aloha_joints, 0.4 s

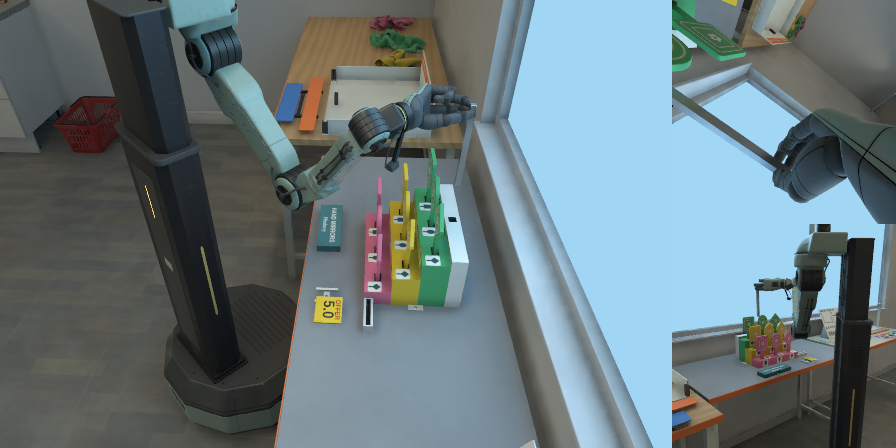R joints 84 38 106 80 -84 -124, 390 -573 477, 74 -67 -2, 67 74 1, 8, tips 20 46 146, 31 73 149, 8 74 149, -13 52 67. Torso joints 587. Base. Camera -528 -1167 994, 51 59 -63, 75 -66 -1
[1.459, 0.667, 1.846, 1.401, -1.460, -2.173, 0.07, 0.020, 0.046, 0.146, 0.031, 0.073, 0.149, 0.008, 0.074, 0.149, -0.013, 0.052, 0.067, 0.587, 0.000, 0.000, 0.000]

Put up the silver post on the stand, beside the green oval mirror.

[1.457, 0.658, 1.840, 1.396, -1.463, -2.190, 0.00, 0.021, 0.069, 0.137, 0.029, 0.061, 0.145, 0.007, 0.061, 0.143, -0.013, 0.052, 0.067, 0.587, 0.000, 0.000, 0.000]
